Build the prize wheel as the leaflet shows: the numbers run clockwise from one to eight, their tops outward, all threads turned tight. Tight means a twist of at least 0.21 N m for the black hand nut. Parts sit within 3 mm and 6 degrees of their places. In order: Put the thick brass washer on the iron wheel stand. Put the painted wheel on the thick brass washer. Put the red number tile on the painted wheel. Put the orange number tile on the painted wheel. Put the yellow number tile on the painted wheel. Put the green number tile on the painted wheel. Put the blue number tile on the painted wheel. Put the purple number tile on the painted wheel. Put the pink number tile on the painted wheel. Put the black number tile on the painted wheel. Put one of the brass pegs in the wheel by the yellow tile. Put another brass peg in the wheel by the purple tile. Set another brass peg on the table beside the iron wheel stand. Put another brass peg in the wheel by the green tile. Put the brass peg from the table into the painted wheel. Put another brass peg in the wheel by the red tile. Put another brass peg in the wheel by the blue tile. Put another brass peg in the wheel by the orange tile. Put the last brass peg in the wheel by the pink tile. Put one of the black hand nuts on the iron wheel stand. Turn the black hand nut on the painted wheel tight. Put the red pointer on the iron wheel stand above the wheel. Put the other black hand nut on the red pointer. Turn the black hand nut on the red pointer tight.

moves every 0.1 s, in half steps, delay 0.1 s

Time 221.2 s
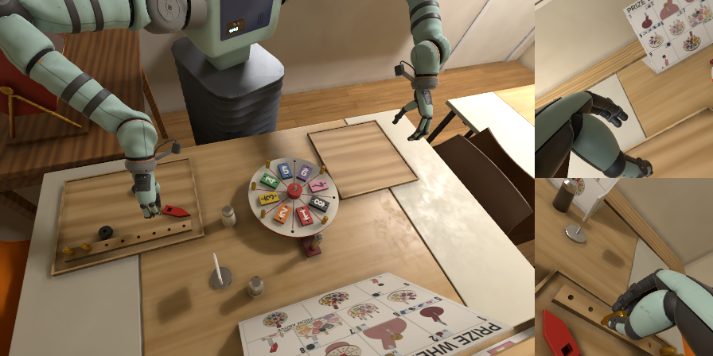C556 R442648325499600498510499401005t513531604i518548605m504548605e387557371 L609626384473596487459501591058t513496604i518426605m504426605e605561480

R606484562501472497500e520534471
R606486562500472500500
R607486559500472500500
R607486559499472498500
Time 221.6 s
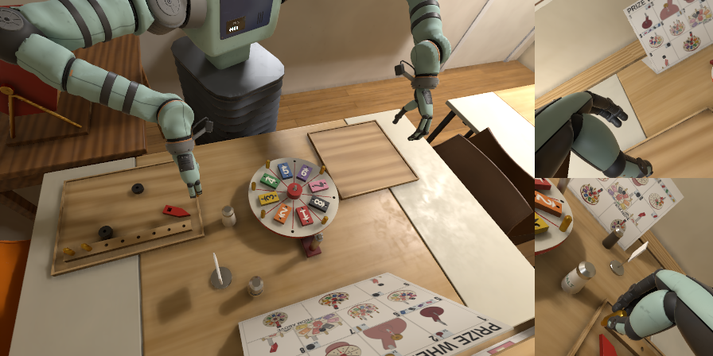C556 R466645338499600498531499405005t513530604i518548605m504548605e391565365 L609626384473596487459501591058t513496604i518426605m504426605e605561480

R605484560499472498500
R606482562499472498500e575556458
R606482562500472500500e588552460
R606484562500472500500e596548465
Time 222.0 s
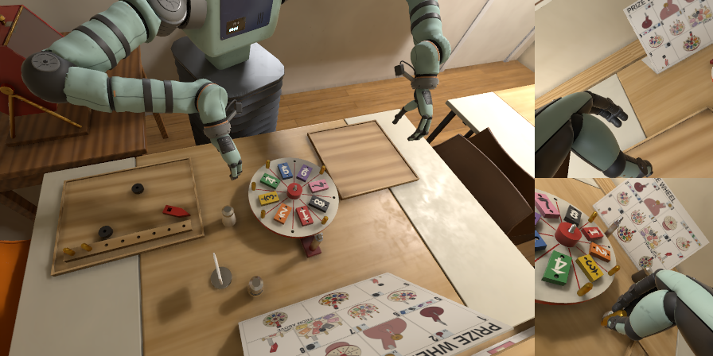C556 R489641351500600497550498414005t513530604i518548605m504548605e404579356 L609626384473596487459501591058t513496604i518426605m504426605e605561480

R606484562499474498500e603542472
R603484561499474498500
R602488559500472500500
R602492559500472500500
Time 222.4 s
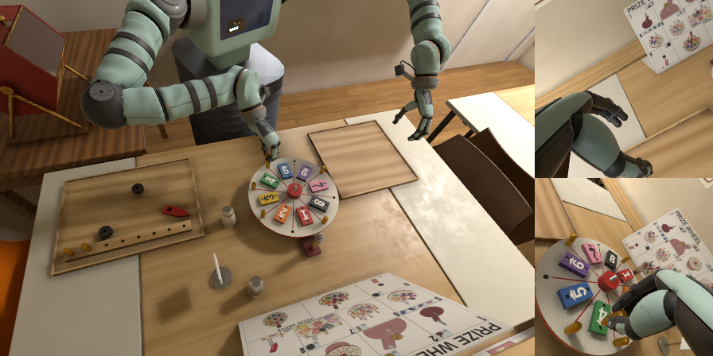C556 R513637364500600497567498426005t513530604i518548605m504548605e427588349 L609626384473596487459501591058t513496604i518426605m504426605e605561480

R592510554499476498500
R571536543499482498500
R548554529499486498500
R524560516
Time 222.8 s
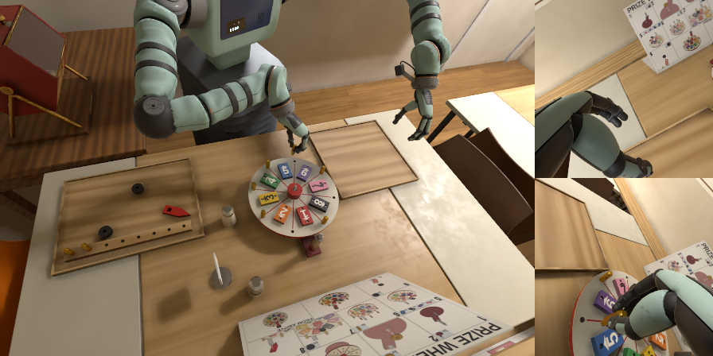C556 R531642375500600496578498438005t513530604i518548605m504548605e448595351 L609626384473596487459501591058t513496604i518426605m504426605e605561480

R506548506501498497500
R498526501
Rt500509498i499494498
Rt499507498i500496498
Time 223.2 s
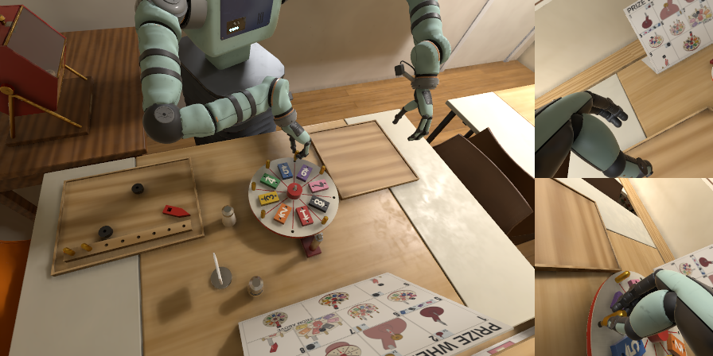C556 R533650376501600496580497440005t513530604i518548605m504548605e450602353 L609626384473596487459501591058t513496604i518426605m504426605e605561480

hold
Rm500496498
hold
R500504500503500501500
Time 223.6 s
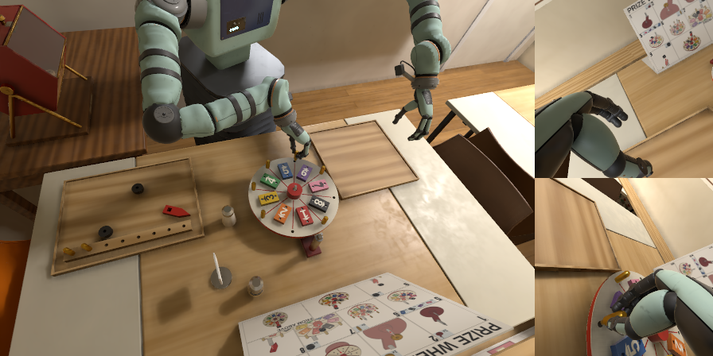C556 R533650376501600496580497439006t513530605i518548605m503548605e450602353 L609626384473596487459501591058t513496604i518426605m504426605e605561480

R500506500504500500500
R498504501504500500500
R497502499
hold
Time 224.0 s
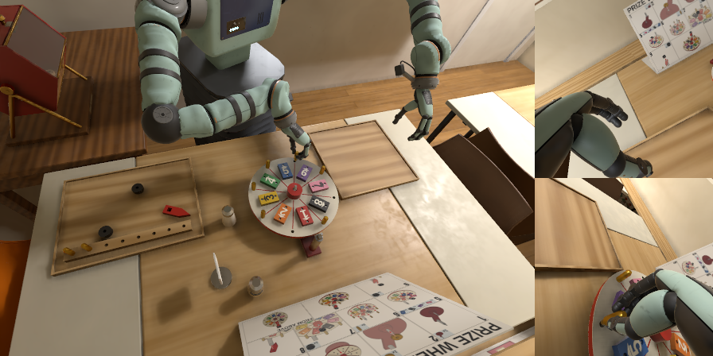C556 R533650376501600499580499439006t513530605i518548605m503548605e449602353 L609626384473596487459501591058t513496604i518426605m504426605e605561480

hold
R499500503492500498500
R499498506486500497500e507502500
R498498504491500496500
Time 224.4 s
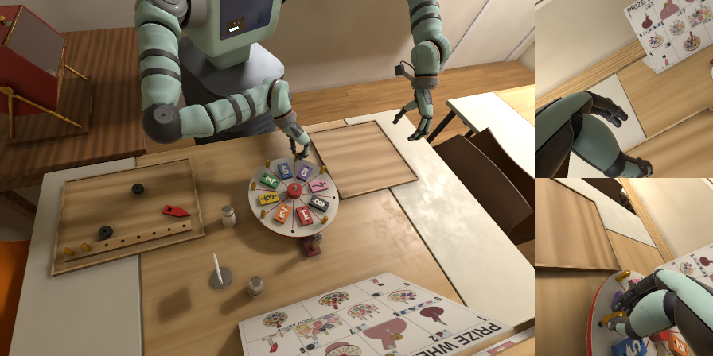C556 R533650376502600495580496440006t513530605i518548605m503548605e449602353 L609626384473596487459501591058t513496604i518426605m504426605e605561480

hold
hold
R500502500506500506500
R500502500511500510500
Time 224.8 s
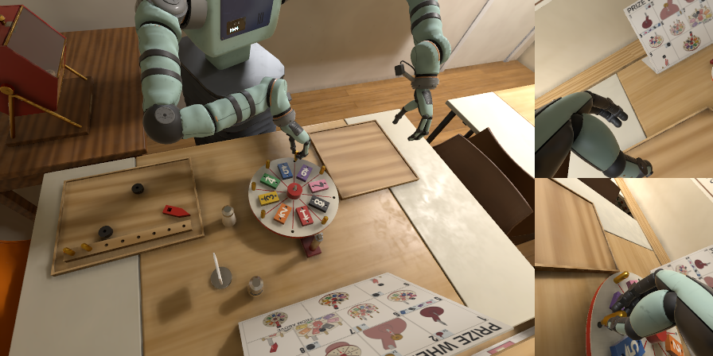C556 R533650376502600494580494440006t513530605i518548605m503548605e450603353 L609626384473596487459501591058t513496604i518426605m504426605e605561480

R498502501509500506500
hold
R498500501
hold
hold
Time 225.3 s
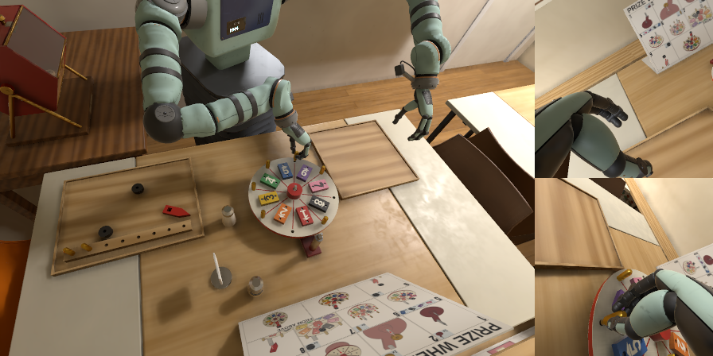C556 R533650376498600499580501439006t513530605i518548605m503548605e451601353 L609626384473596487459501591058t513496604i518426605m504426605e605561480

R499500503494500499500t501508498
R499500503489500497500
R499500503491500496500
hold
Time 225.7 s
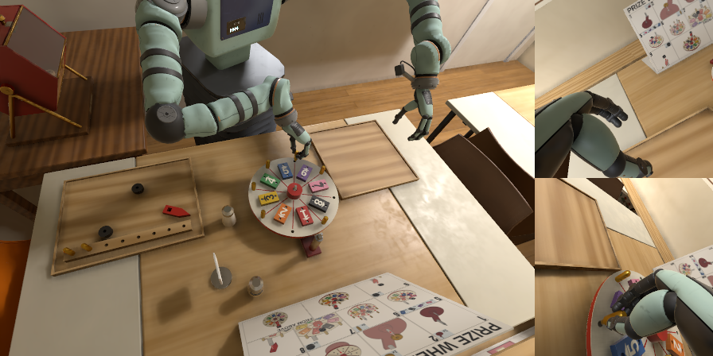C556 R533650376500600494580497440006t514530605i518548605m503547605e451602353 L609626384473596487459501591058t513496604i518426605m504426605e605561480

hold
R498502501
R498502501501500502500
R497502499507500503500
R499502498512500504500
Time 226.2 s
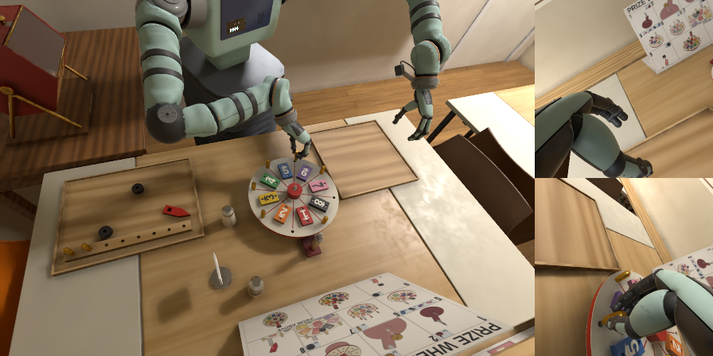C556 R533650376499600494580497440006t514530605i518548605m503547605e451602353 L609626384473596487459501591058t513496604i518426605m504426605e605561480

R499500498509500504500
hold
hold
hold
R498504501
